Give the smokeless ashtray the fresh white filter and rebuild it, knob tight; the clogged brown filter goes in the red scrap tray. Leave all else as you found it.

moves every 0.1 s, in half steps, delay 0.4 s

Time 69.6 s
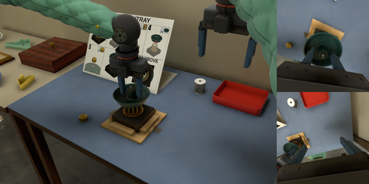C534 R544574394500600500578500438110e528538270 L481613418500600500591500458050e361521443

L498498499500500500460
L496498498500500500471
hold
hold
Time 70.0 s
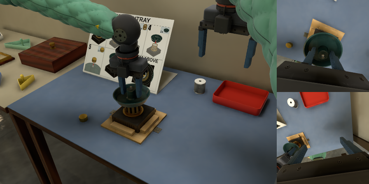C534 R544574394500600500578500438110e528538270 L481613418500600500591500458029e361521443

hold
L497478501
L497456501
L496432500
L492418503
L481424520e484486496
L463446542e471494508
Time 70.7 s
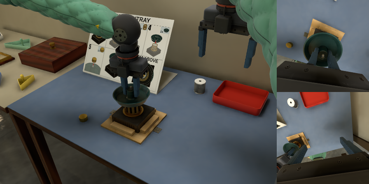C534 R544574394500600500578500438110e528538270 L481610418500600500591500458029e360520442

L447480561e458512526
L435508575e450524537
L434530577e451532540
L437542571e457536541
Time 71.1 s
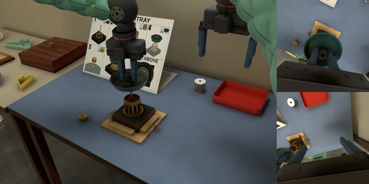C534 R544574394500600500578500438110e528538270 L478596421500600500591500458029e353515442

L442552565e463538537
L447562561e469540536
L450574555e475548537
L459580546e486548533
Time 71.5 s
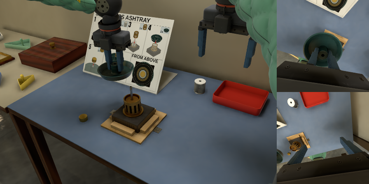C534 R544574395500600500578500438110e528539270 L465599437500600500591500458029e339520450

L468588537e498550530
L476588526e509548527
L485578512e516544522
L491560504e521536515
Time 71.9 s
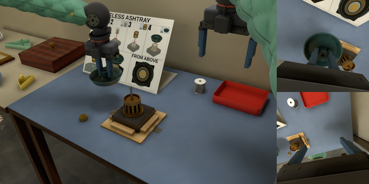C534 R544574394500600500578500438110e528539270 L454615450500600500591500458029e330527457

L496536500
L497518501
L498506499
hold
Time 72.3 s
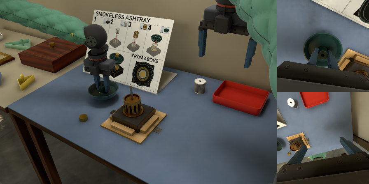C534 R544574394500600500578500438110e528539270 L450634455500600500591500458029e331535461

hold
hold
L497500501500500500521
hold
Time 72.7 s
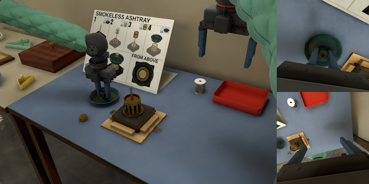C534 R544574394500600500578500438110e528539270 L450638455500600500591500458029e331536462

hold
hold
L496492498
L496476498
L499458497501500498530
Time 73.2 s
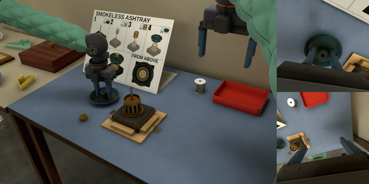C534 R544574394500600500578500438110e528539270 L450638456500600500591500458050e332536462

L504430493
L509408487
L521402472e522468478
L531412457e539466472
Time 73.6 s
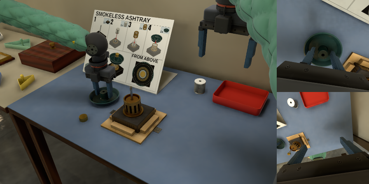C534 R544574394500600500578500438110e528539270 L450635455500600500591500458050e330534461

L543418446e550472472
L550428438e559478472
L554442433e569480470
L557452428e574484468
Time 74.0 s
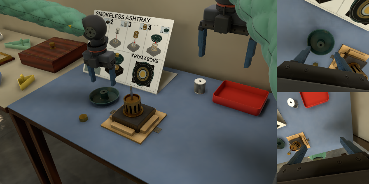C534 R544574394500600500578500438110e528539270 L454617451500600500591500458080e332526456

L559462422e579490468
L560478421e584496466
L556502430
L544528444
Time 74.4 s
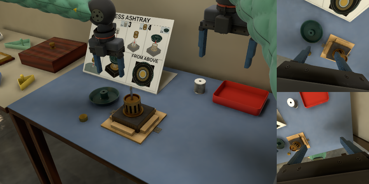C534 R544574394500600500578500438110e528539270 L465603437500600500591500458080e343519448

L524554470
L505574491
L496578500
L496568500e530536511
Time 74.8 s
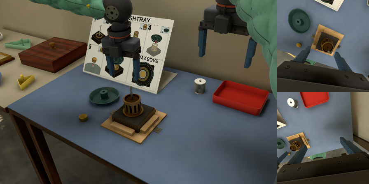C534 R544574394500600500578500438110e528539270 L479601421500600500591500457080e357517442

L497548496e528528507
L498528499e521524506
hold
L496502500
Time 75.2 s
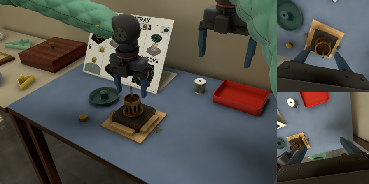C534 R544574395500600500578500438110e528538270 L481617419500600500591500458080e362523444

L496496498500500500460
L496498498500500500460
L498496499500500500460
L497496501500500500460
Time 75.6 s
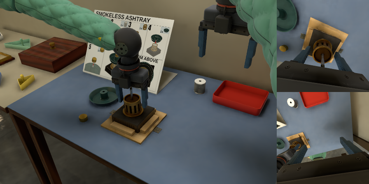C534 R544574394500600500578500438110e528538270 L481623418500600500591500458080e363525444

L498498499500500500460
L496498498500500500490
L496496498500500500490
L497496501500500500490
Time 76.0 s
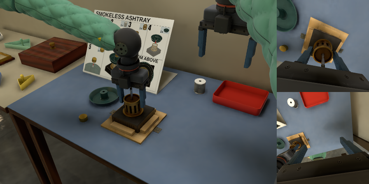C534 R544574394500600500578500438110e528538270 L481623418500600500591500458057e363525444

hold
hold
hold
hold
hold
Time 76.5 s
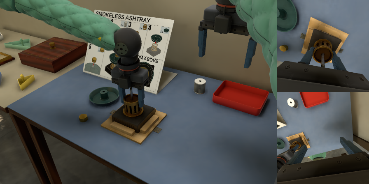C534 R544574394500600500578500438110e528539270 L481623418500600500591500458056e363525444

L496480498
L496458498
L498428499
R494496499500500500460 L497404501
R482500504500504500460 L497400501
R465508511500508500460 L496412500e498482486
R442516522500514500471 L491432504e498486490
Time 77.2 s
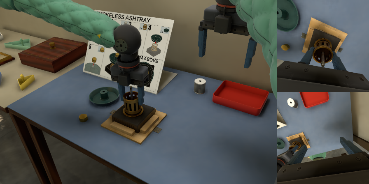C534 R544574394500600500578500438110e528538270 L481617418500600500591500458056e361522443

R420524529500518500500 L480450508e489494499
R411526534501520498500 L452466523e466498514
R407528534500522500500 L423474537e438500525
R407528534500522500500 L408478545e424502531
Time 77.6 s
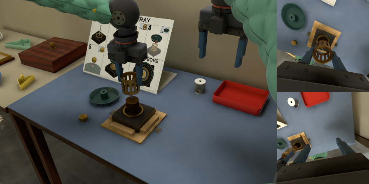C534 R539576396500600500575500434070e528538272 L480597418500600500591500458056e357515440

R408532532500522500500 L403484545e422508530
R410534531502522501500 L406490544e420512529
R413534530502522501500 L409494543e422516526
R412536532500522500500 L405494546e418518526
